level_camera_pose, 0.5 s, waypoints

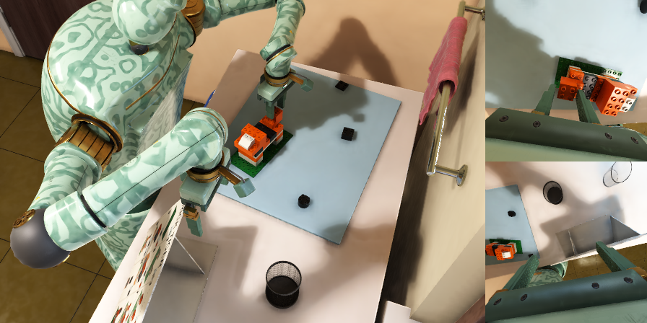R -81 816 480, 0 100 0, -38 0 -92, 110. L 67 1058 928, 0 100 1, -63 0 -78, 40. Base. Camera 1868, -2 82 58, 100 2 0
R480704370500600500462500408110 L517765482500600501437500422040 B500500500

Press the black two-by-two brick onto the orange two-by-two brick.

L539763481499600501448500414043
